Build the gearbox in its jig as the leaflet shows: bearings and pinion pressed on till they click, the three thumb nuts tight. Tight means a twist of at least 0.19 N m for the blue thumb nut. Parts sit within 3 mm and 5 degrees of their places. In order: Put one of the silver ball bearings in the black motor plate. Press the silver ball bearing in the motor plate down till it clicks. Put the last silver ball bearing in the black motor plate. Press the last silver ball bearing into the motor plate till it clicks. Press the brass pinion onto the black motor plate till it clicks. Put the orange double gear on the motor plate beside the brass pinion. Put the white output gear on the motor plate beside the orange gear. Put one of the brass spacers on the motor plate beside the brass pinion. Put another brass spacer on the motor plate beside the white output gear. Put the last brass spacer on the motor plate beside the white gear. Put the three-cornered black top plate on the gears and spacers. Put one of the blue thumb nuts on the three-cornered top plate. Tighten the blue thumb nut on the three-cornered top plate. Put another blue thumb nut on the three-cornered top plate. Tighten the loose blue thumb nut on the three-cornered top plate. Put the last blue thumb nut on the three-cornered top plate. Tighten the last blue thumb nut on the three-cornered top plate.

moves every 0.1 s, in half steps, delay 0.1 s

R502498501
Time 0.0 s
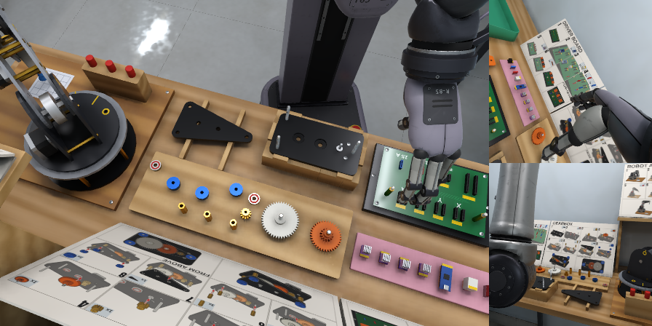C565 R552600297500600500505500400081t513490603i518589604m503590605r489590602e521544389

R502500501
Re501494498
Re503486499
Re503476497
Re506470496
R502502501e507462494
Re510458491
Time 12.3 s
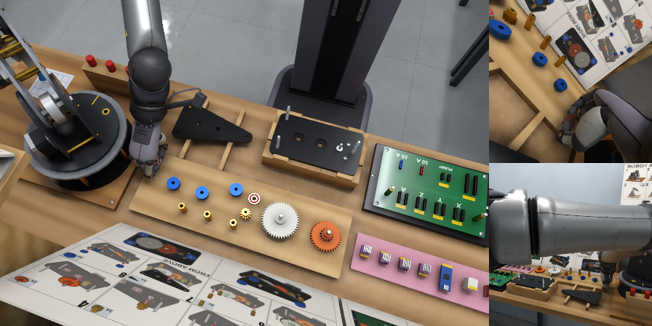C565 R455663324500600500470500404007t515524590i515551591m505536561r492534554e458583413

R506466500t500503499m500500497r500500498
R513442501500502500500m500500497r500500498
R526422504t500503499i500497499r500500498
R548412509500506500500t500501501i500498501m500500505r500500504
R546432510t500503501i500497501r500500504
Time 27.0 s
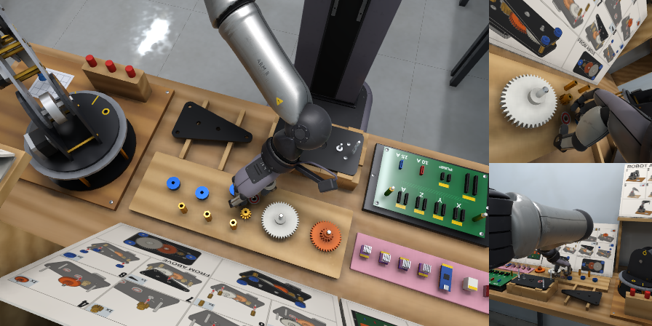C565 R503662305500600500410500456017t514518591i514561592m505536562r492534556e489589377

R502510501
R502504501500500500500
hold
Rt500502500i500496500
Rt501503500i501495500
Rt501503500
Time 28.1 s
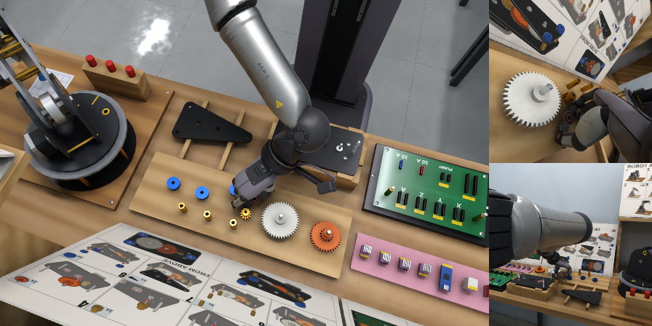C565 R503664305500600500410500456010t514522591i515553592m505536562r492534556e489590377

R501498503t500503498m500500497
R503486503t500504499i500496499r500500497
R507472505500496500500t500502500i500497500m500500497
R518454514500486500500t500501500m500500497r500500498
R531444524500476500500r500500498
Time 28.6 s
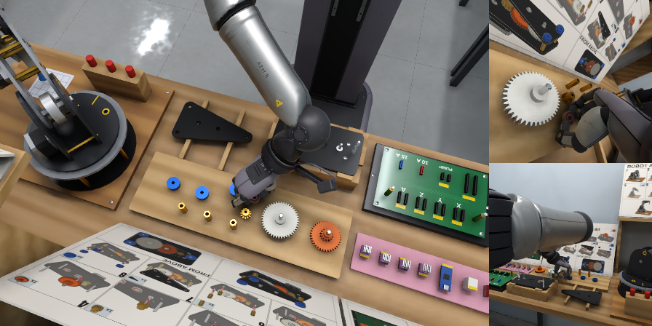C565 R504662306500600500411500455009t514523591i515553592m505536559r492534553e488587377

R550444540500466500500t500501499r500501498e466464519
R568454554500458500500
R582468564500454500500
R586480568500452500500
R590490570502452501500
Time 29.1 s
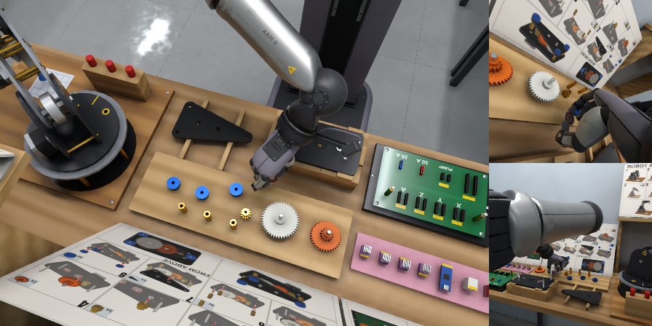C565 R515653315500600500425500434009t514523591i515553592m505536557r492535550e482581381

R590496570502454501500e491492507
R585500566503456499500
R577502560501462498500
R563504548501470498500
R546506536500480500500
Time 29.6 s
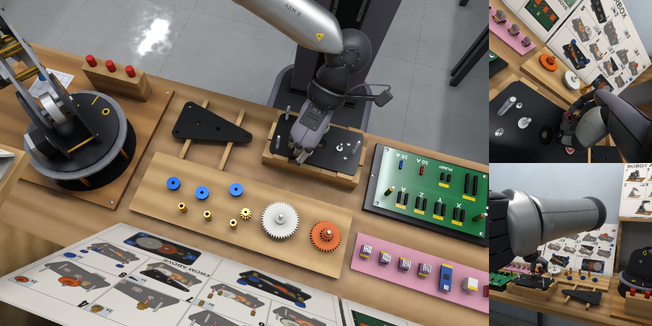C565 R531652327500600500448500415009t514523591i515553592m505536557r492535550e482579381

R528506522
hold
R507502505
hold
hold
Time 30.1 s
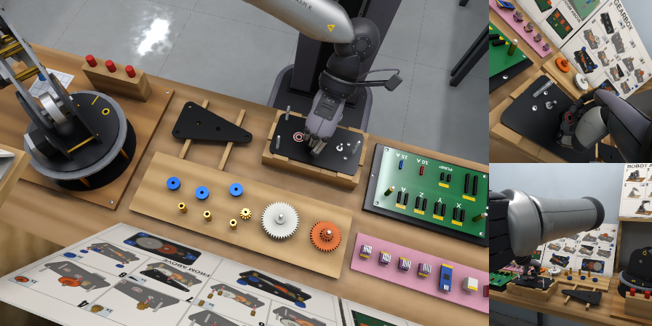C565 R535653331500600500453500412009t514523591i515553592m505536557r492535550e482580380

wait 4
R503500499498500504500
R503502497496500505500
R503504497496500505500
R503506499
hold
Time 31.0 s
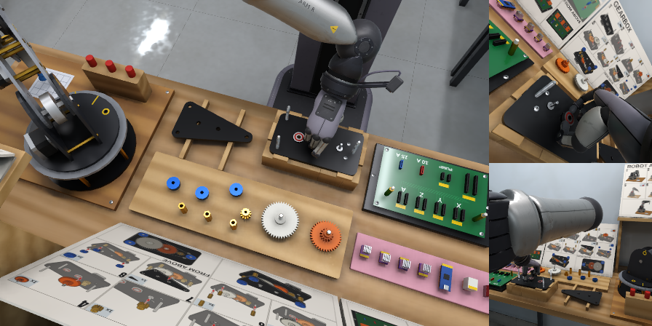C565 R536654331498600499453498412009t514523591i515553592m505536557r492535550e484580380

R500504500i501498499
Rt500501500i500499500
Rt500499500i500501500
R502500501t500497500i500502500
Ri500503500
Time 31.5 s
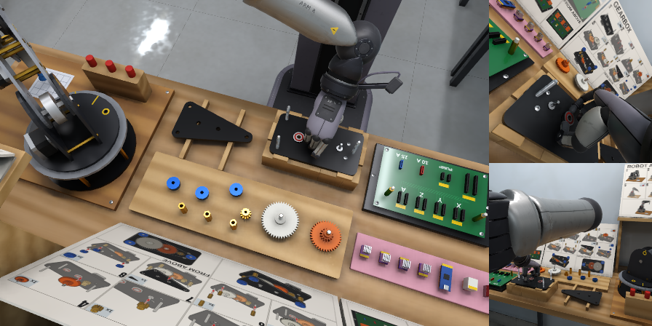C565 R536655331498600498453497412011t514522591i515554592m505536557r492535550e484580380

hold
Ri499502500
R501492503501500498500
R499484502504500495500t500504500i500496500m500500505r500499505
R499484502t500505500
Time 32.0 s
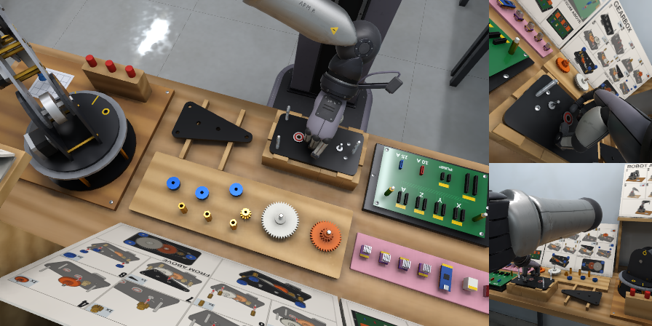C565 R535654331499600499453498412012t514521591i514556592m505536558r492535551e483580380

R499488502i500495500
Rt500503500i500495500
Rt500502500
Rt500502500i500497500
Rt500503500
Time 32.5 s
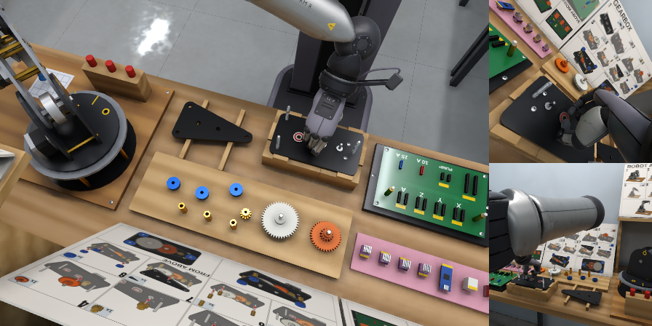C565 R535653331500600500453500412003t514527591i515549592m505536562r492534555e482579381

Rt500503500i500499500
Rt500504500
Rt500501499i500497499
Rt500502500i500499500
R502502501t500501499i500498499
R502506501t500501500i500501500
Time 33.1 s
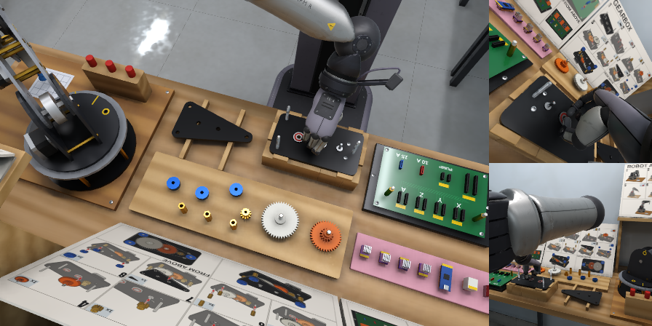C565 R535653331500600500453500412000t515530590i515547592m505536562r492534555e482579381

R502510501
R502510501
R502508501
R502508501
R502508501
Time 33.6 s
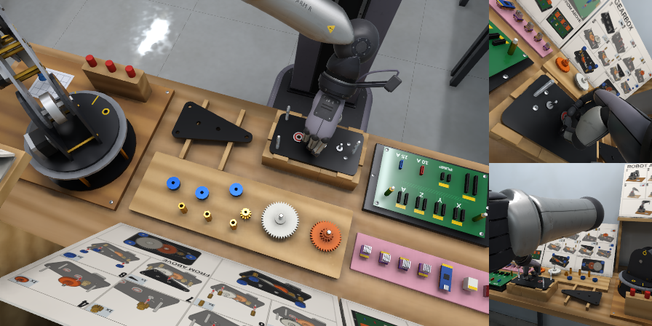C565 R535654331500600500453500412000t515531590i516547591m505536562r492534555e483580380

R502508501
Rt500500501
Ri499501502
Rt500501500i500500501
R502508501t501503499i501497499m500500498r500500498
Rm500500497
Ri500497499r500500497
R502504501m500500498
